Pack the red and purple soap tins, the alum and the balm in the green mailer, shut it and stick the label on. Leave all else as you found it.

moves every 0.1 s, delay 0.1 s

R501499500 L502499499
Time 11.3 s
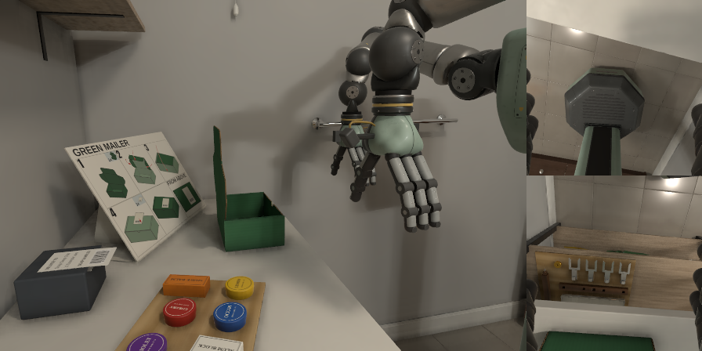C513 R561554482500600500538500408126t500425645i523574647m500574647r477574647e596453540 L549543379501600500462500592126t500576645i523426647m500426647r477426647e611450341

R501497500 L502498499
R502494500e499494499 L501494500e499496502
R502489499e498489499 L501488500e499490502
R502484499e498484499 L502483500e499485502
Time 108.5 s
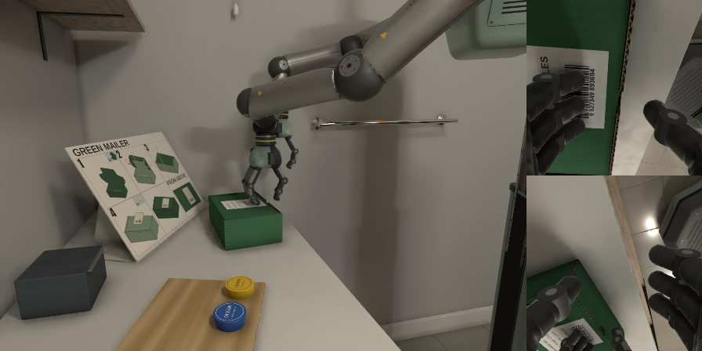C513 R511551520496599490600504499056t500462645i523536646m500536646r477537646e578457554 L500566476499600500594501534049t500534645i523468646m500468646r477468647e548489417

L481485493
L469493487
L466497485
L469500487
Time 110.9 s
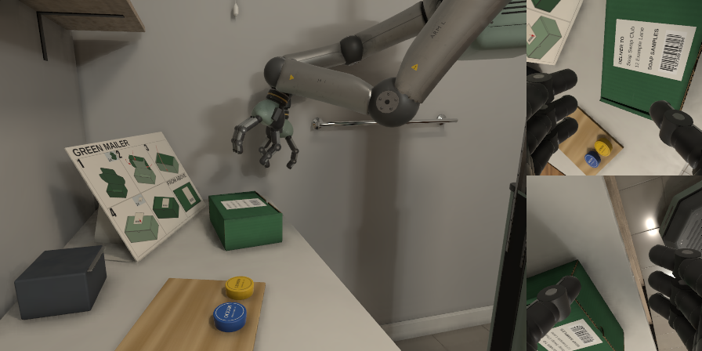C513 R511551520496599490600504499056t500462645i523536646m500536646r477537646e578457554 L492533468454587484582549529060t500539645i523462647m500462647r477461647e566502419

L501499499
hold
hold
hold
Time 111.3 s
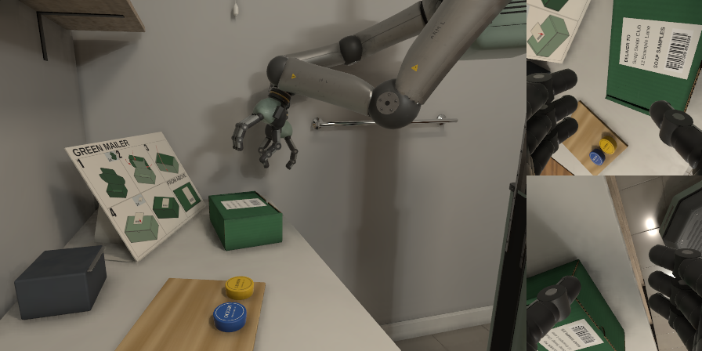C513 R510551520496599490600504499056t500462645i523536646m500536646r477537646e578457554 L492532467453587483581550529060t500539645i523462647m500462647r477461647e566503418

hold
hold
hold
hold
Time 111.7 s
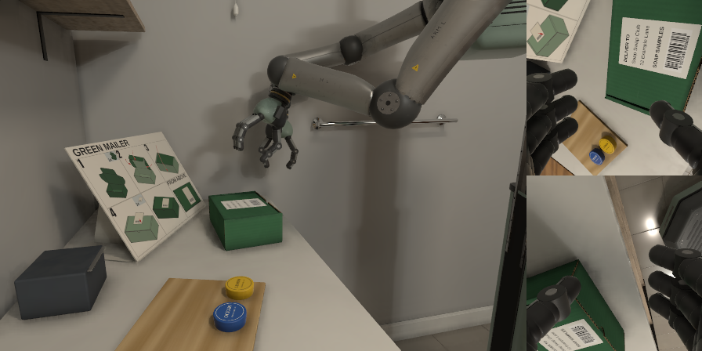C513 R510551520496599490600504499056t500462645i523536646m500536646r477537646e578457554 L492532467453587483581550529060t500539645i523462647m500462647r477461647e566503418

hold
hold
hold
hold
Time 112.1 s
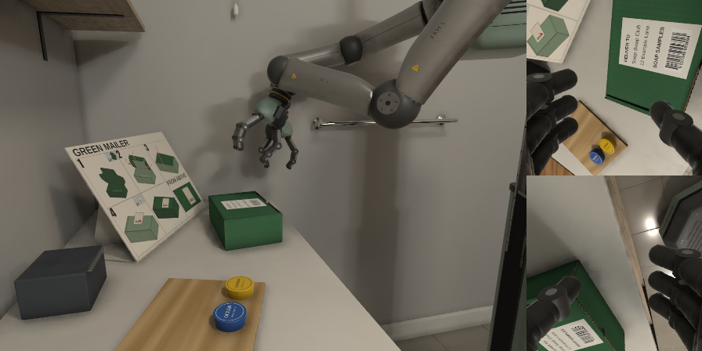C513 R510551520496599490600504499056t500462645i523536646m500536646r477537646e578457554 L492532467453586483581550529060t500539645i523462647m500462647r477461647e566503418

done
